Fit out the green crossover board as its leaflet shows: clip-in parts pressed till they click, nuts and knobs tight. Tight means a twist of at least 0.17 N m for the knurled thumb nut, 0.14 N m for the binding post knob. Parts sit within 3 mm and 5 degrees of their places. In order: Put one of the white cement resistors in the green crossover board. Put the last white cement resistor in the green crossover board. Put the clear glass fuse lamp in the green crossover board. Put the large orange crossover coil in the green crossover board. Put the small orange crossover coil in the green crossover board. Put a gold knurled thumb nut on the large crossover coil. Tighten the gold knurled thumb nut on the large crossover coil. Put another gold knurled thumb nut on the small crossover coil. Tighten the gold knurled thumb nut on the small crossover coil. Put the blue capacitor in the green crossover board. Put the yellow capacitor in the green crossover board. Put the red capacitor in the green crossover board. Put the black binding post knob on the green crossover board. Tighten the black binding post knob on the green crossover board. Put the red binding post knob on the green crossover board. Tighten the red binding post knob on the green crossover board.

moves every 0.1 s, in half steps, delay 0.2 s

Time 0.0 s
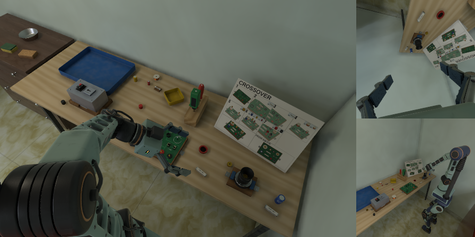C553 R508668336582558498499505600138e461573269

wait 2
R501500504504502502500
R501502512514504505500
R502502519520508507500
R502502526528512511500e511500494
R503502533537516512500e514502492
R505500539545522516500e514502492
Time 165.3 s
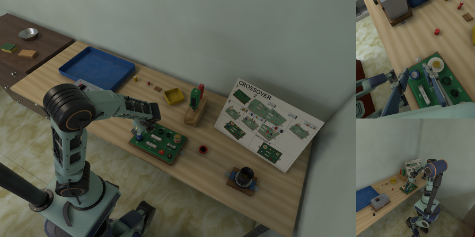C553 R450726407469588535573499568045e434604334

R474494604499524498500
R477500604499524498500
R479506604498526497500
R481512606498526497500
R482516605499526498500
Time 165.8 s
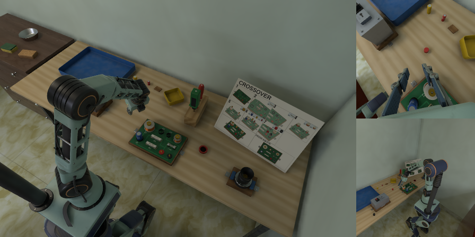C553 R443724433477590537585500553045e435606343

R485520602499524498500
R487520604498524497500
R485516605498526497500
R485512602498526497500
R485508605498524497500
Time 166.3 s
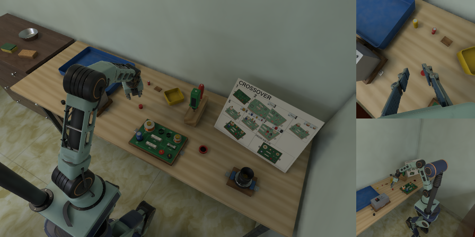C553 R437729464488592538596500529045e432616369

R483506606498524497500
R483502606499526498500
R483502602499526498500
R483506599499524498500
R484510588499520498500
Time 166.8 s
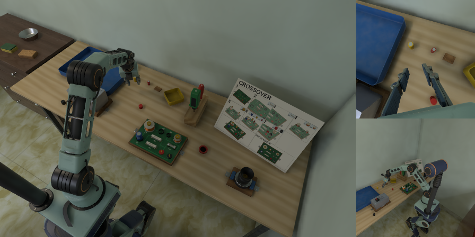C553 R432730493498593536600500506045e421632391

R490516566499514498500
R493520543502508499500
R497514522
hold
hold
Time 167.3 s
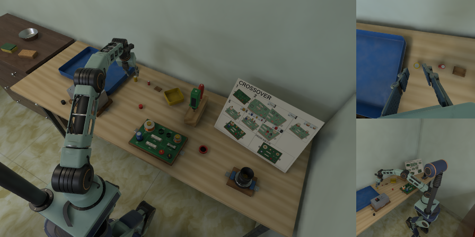C553 R428734511503594534600500492045e417649403

R502500499500500500500
hold
hold
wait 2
R504514502
R508528507
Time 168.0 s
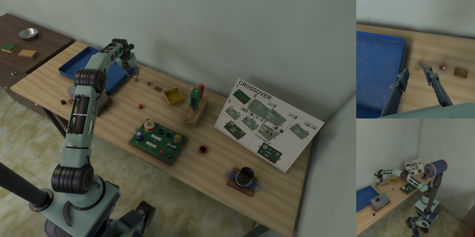C553 R428734512503594534600500492045e417649403

R508540507
R505540506
R502532506
R501524504
hold
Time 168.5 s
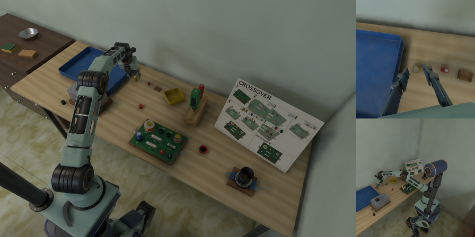C553 R430743513503594534600500492045e418655405

R500504500
hold
R500500500500500500460
R498500501500500500460
R498500501500500500460
R500500500500500500462
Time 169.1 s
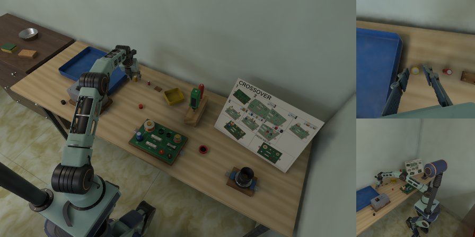C553 R430745513503594534600500492042e418656406

hold
hold
R500496500
R500482500
R500466500
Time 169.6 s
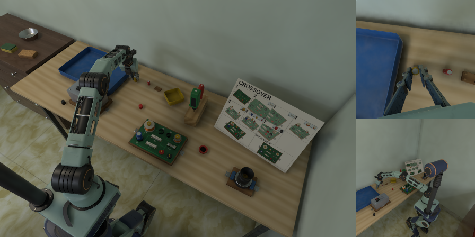C553 R430745514503594534600500492022e418656406

R500456500
R500456500
R500472500
R500490500
hold
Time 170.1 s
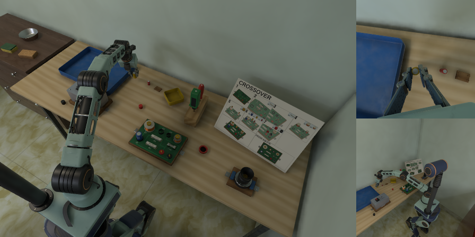C553 R430735514503594534600500492021e418652404

hold
R509500475500504500500
R521498451500508500500
R532492427501510502500
R540492411498512501500
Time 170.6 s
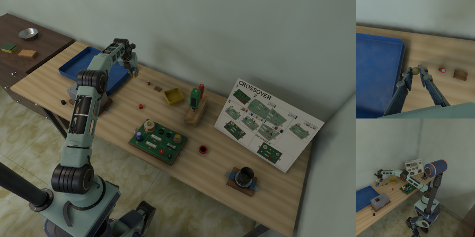C553 R431735510504594534600500490021e418645401

R544490403498514501500
R545490402497516500500
R547488401497516500500
R548486402497514500500
R547486403498514501500
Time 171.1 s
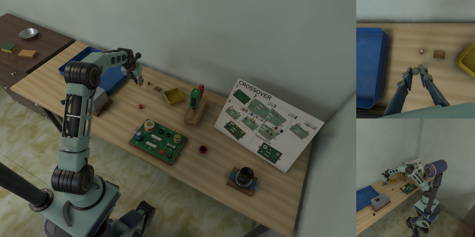C553 R443732485508594534597500477021e420624384

R548486405498514501500
R549482404497514500500
R551482405497514500500
R549484404497514500500
R548486405498514501500
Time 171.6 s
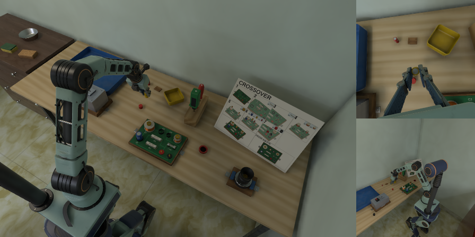C553 R456728459512594533594500465021e422612367

R545488405498514501500
R545494402497514500500
R541502400497514500500
R537510401498514501500
R532520407500514500500
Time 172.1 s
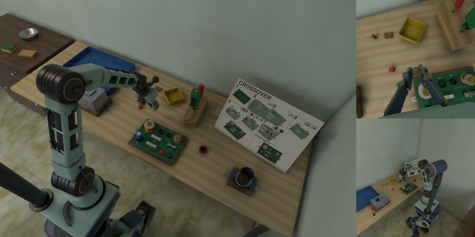C553 R470725432517594531588500452021e422605350

R526530416498512501500
R518534441497508500500
R510532467497504500500
R503520488
R500506497
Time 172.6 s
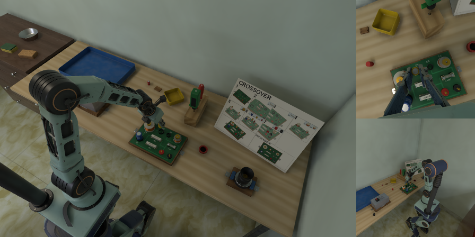C553 R477732411519594529583500444021e424603345

hold
hold
R498510501502500499500
R498518504
R497518502
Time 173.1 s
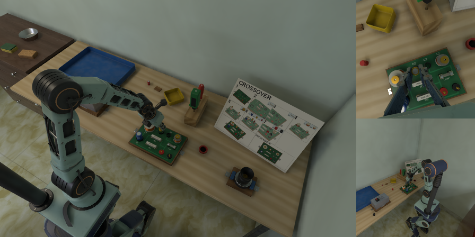C553 R478734410520594528582500443021e424604345

R498512501
R500508500
R501508502
hold
hold
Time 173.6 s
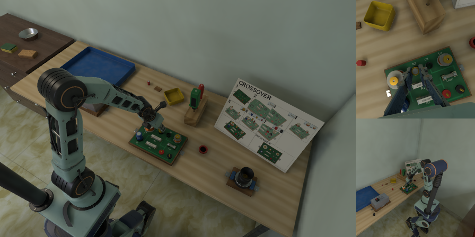C553 R477738411520594529582500443021e426605348

hold
R500506500
R502514499498500501500
R500518500
R500514500
R500516500
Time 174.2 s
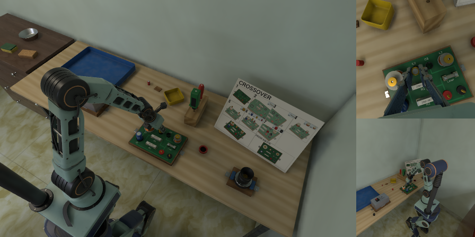C553 R477740410520594528582499443021e427606350

R500520500
hold
hold
R500508500
R500498500
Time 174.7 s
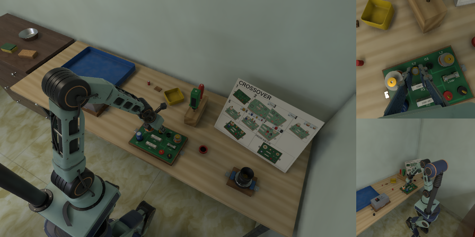C553 R477740410520594529582500443021e428606350

R500496500
hold
hold
R500498500
R500500500500500500510
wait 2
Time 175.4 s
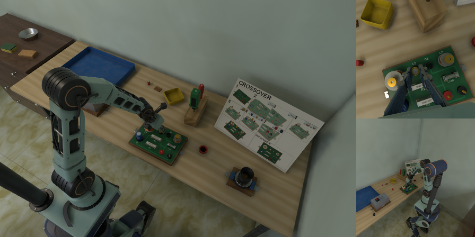C553 R477740410520594528582500443022e428606349

hold
R500498500
R498478497
R496458498500500500508
R500454523500496500500
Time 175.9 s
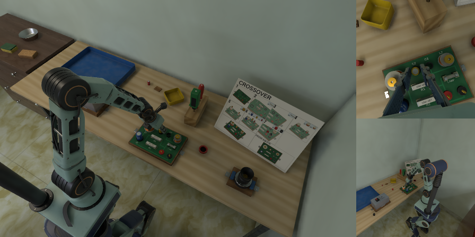C553 R477739410520594528582500443032e428606349

R507462558500492500500
R509480584500490500500
R505494598502490499500
R497502601502488499500e509526561
R486506599502488499500
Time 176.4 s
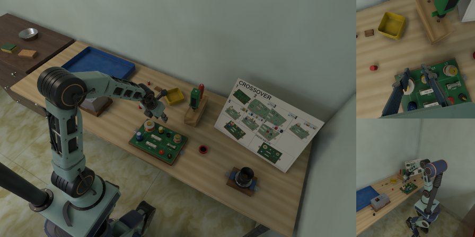C553 R478730427518594530586500449040e426606353

R475510598503488498500
R466512594503488498500
R457512591504488499500
R451512591504488499500
R451510591503488498500
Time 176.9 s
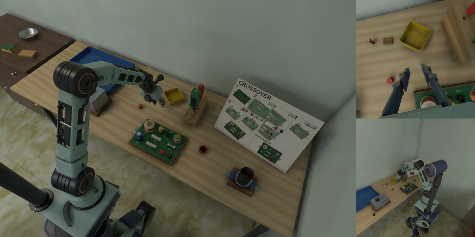C553 R471732451515593532591499459040e426613366

R454506588502488499500
R458502590503490500500
R462500595504490499500
R467498598504488499500
R473496596503488500500
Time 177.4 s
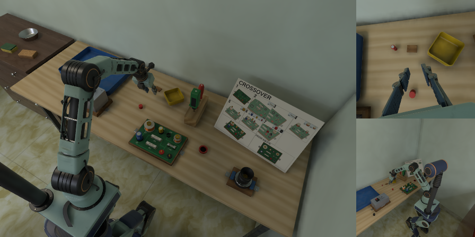C553 R457734479512593536595500469040e423624383

R478498593503488500500
R479504584503490500500
R486512561503494498500
R494516538503496498500
R499510518503498500500
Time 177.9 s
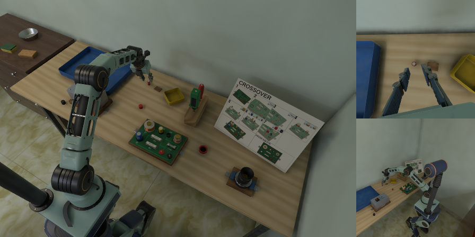C553 R451735502509592537598500478040e423640396

hold
hold
hold
R505520504
R508540507
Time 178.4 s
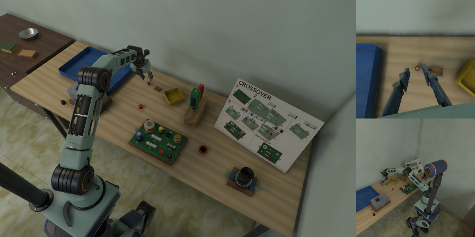C553 R451736504508592538598500479040e424642397

R506544508
R502532506
R500518503
hold
R499500498
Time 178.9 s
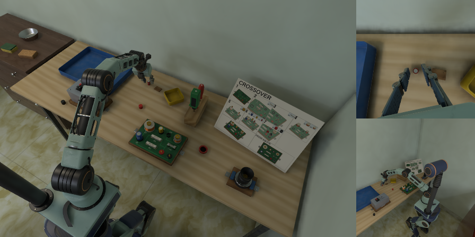C553 R452745506508592538598500479040e425647400

R499500498500500500460
hold
hold
hold
hold
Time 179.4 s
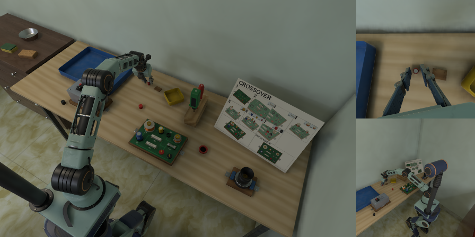C553 R452745506508592538598500479018e425647400

hold
R500498500
R500484500
R500466500
R500454500
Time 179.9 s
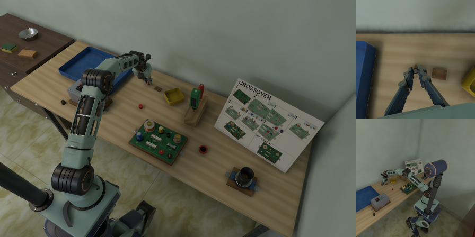C553 R452744505508592538598500479016e425647400

R500454500
R500472500
hold
hold
hold
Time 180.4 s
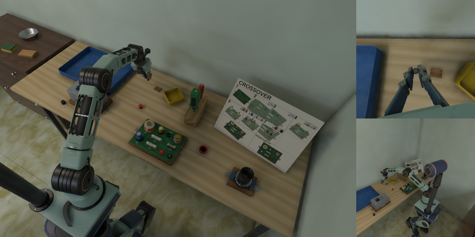C553 R452735505508592538598500479016e425643398

hold
R509500478500502500500
R519500455500506500500
R529498432500508500500
R535498418498510501500
R538498408498510501500
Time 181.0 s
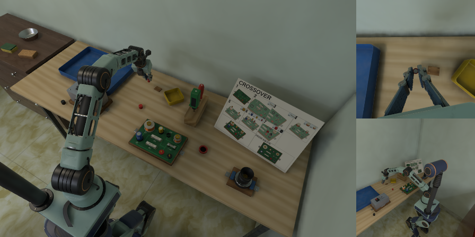C553 R454735499509592539597500477016e425636393

R538498405498510501500
R539498404497512500500
R539498407497512500500
R540498408498512501500
R540496408498510501500
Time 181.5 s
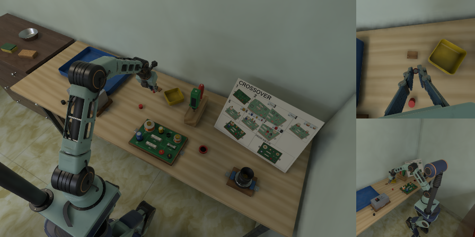C553 R465734474513592538594500467016e427621378

R541496405498510501500
R541496405498512501500
R540494408500510500500
R538492405499510498500
R534490403497512500500
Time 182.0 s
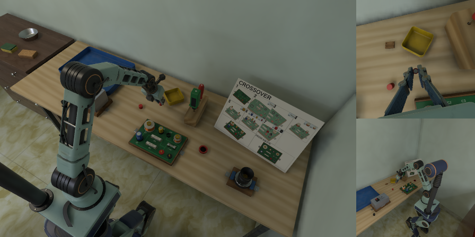C553 R477733448517592536590501457016e431612363

R531490406498512501500
R525490402498510501500
R517490401498510501500
R512496407498510501500
R508504418498508501500
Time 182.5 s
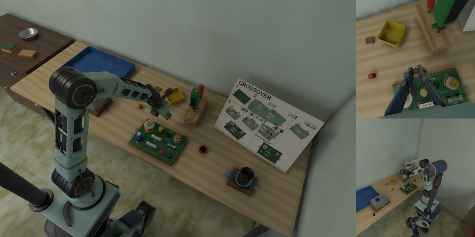C553 R486730421520592534585500448016e429605347

R502518443498506501500
R500526467
R500518487
hold
hold
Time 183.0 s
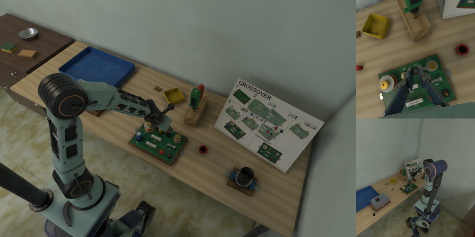C553 R487734405522592532582501443016e430604342

hold
R503508500502500499500
R504514502
R502514503
R501510502
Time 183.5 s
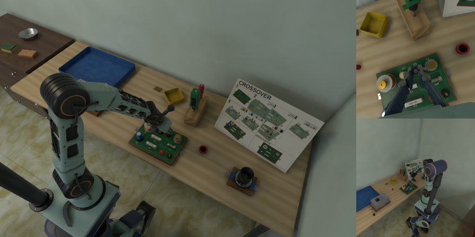C553 R487734405522592533582500443016e430604342

R500510500
R499510498
hold
hold
hold
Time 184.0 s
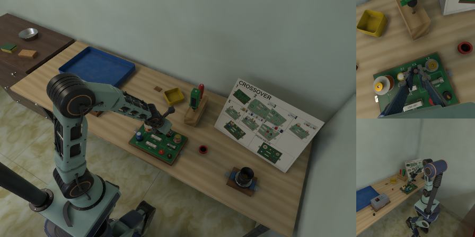C553 R488738405522592533582500443016e433605343

R500506500
R500512500
R500516500
R500514500
R500518500498500501500
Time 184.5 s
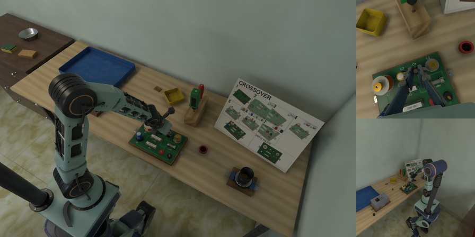C553 R488740405522592533582500443016e434606344

R500522500
hold
hold
R500508500
R500498500
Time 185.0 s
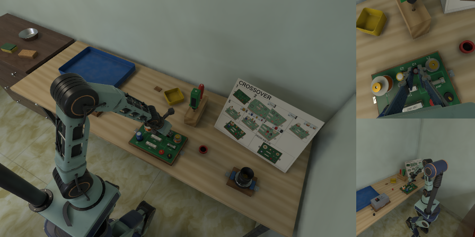C553 R488740405522592533582500443016e435606344

R500496500
hold
hold
R500498500
R500500500500500500510
hold
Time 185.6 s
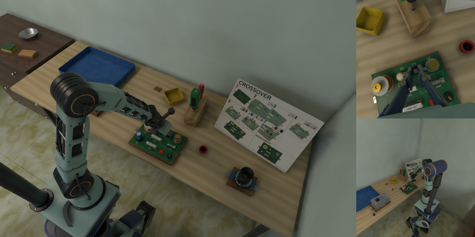C553 R488740405522592532582500443016e434606344

hold
hold
R500496500
R496476498500498500500
R488454501500494500520
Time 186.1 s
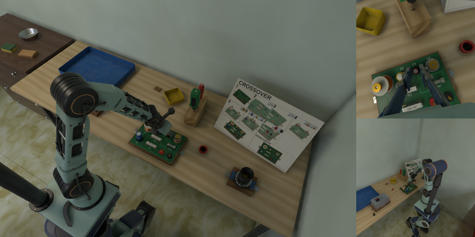C553 R488740405522592532582500443026e434606344

R464446522497484502500
R444448548494474502500
R430452564494468502500
R423458564494466502500
R418464564494464502500
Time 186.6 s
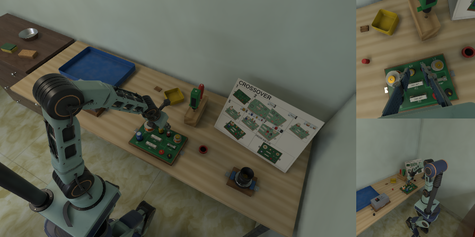C553 R478727412516593533590500456046e424602340

R414466562494464502500
R411468558494466502500
R412470556494466502500
R406474555494464502500
R405476551494464502500
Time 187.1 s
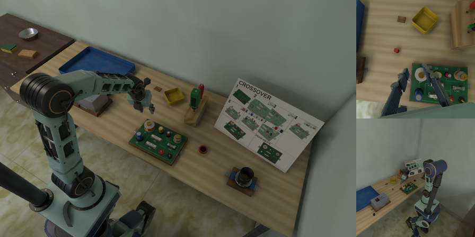C553 R454717428504595530599499488046e419602341

R404478549494464502500
R404480546496466501500
R403482545494466499500
R401482541494464499500
R398486541494464499500
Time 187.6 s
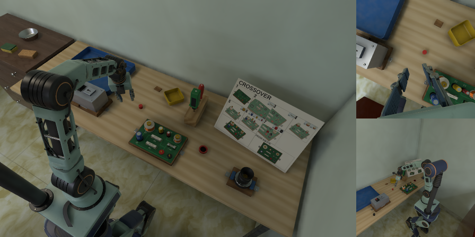C553 R427711441495597524597500522046e418604348

R399486540494466499500
R398488541496466498500
R400490537496464498500e479518549
R398492535495464496500
R396494535495466496500
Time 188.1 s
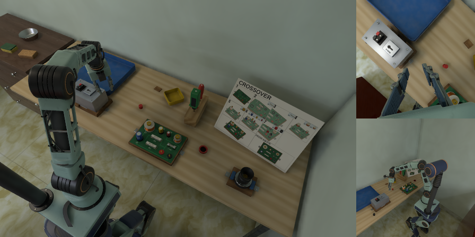C553 R399707452490598516584500554046e414608361

R396498535496464495500
R394500533498464497500
R395504531498466497500
R396506529496464495500
R395514528498464494500
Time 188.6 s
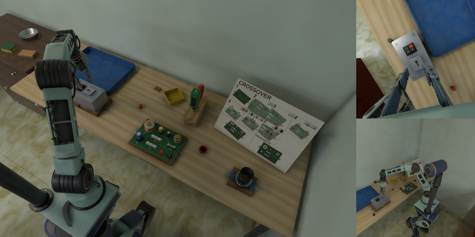C553 R370706461490599507561500580046e405618377

R396522525499464496500
R399534520499464496500
R404548516498464494500
R416566506498466494500
R432580497501464494500
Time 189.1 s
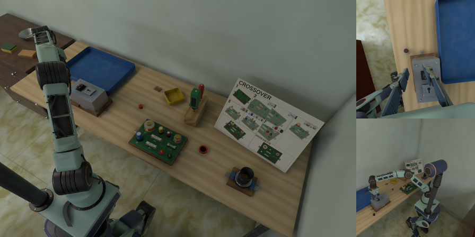C553 R341712467494600501530500596046e388636392

R455588491502464496500
R475588487502468496500
R490574487500480497500
R497552492500488497500
R500526497
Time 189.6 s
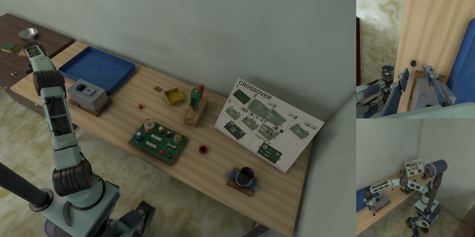C553 R327734465500600500498500600046e380647397

hold
hold
hold
R500518497
R502536496
